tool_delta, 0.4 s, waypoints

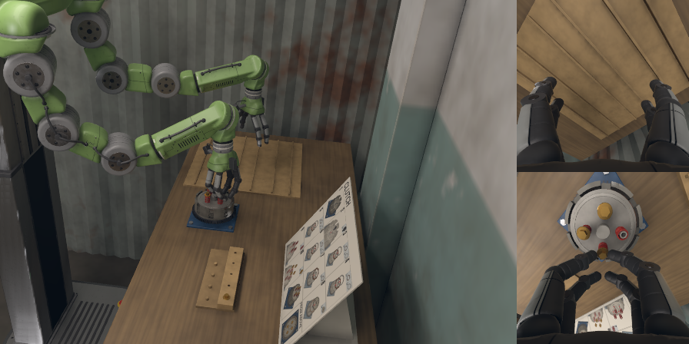R -39 871 1315, 6 100 -7, 72 0 69, 14, tips 18 -15 147, 18 15 147, -18 10 146, -18 -10 146. L 35 854 1700, 0 100 0, -64 0 77, 126, tips 18 76 146, 18 -76 146, -18 -71 147, -18 72 147. Base. Camera 975, 4 51 86, 100 -8 0

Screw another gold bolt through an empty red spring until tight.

R506513499490500397502t500499500i500501500m500505501r500495501 L500500500500500500500t500500500i500499499m500500500r500500500 B500500500
